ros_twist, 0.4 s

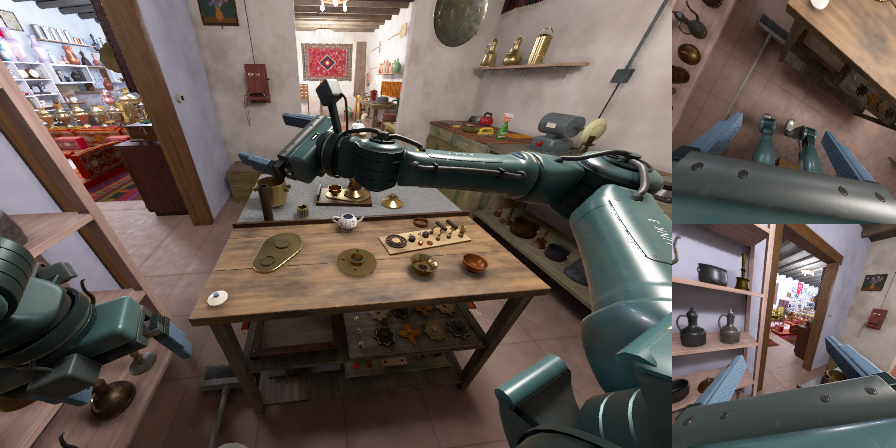R 544 -85 469, 81 59 6, 53 -76 38, 110. L 352 163 225, 13 -9 -99, 5 -99 10, 110. Base. Head -23 33. Camera 111 -34 559, 77 -32 -55, -38 -92 0

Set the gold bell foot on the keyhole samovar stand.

right_twist: {linear: {x: 0.025, y: -0.141, z: -0.247}, angular: {x: 0.42, y: 1.05, z: -0.95}}
right_gripper: {position: 0.110}
left_twist: {linear: {x: 0.005, y: 0.105, z: -0.014}, angular: {x: 0.22, y: -0.18, z: -0.08}}
left_gripper: {position: 0.110}
cmd_vel: {linear: {x: 0.000, y: 0.000}, angular: {z: 0.000}}
head: {pan: 0.00, tilt: 0.00}
